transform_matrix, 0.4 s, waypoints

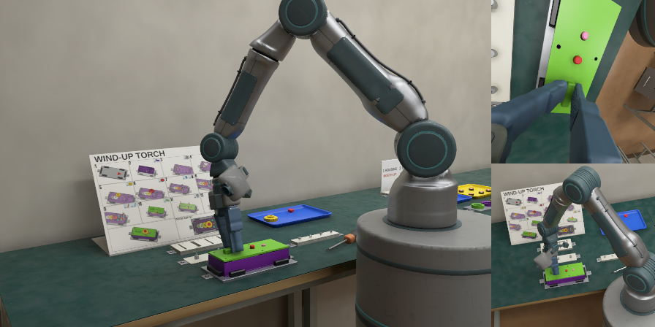R 353 296 862, -27 4 -96, -95 13 27, 12. Base. Camera -553 1026 1245, 76 -64 -15, -65 -76 -2
matrix: -0.136 -0.954 -0.267 0.353 -0.991 0.131 0.037 0.296 0.000 0.270 -0.963 0.862; gripper: 0.012
base: 0.000 0.000 0.000

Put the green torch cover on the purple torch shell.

matrix: -0.137 -0.954 -0.267 0.354 -0.991 0.133 0.032 0.297 0.005 0.268 -0.963 0.859; gripper: 0.022
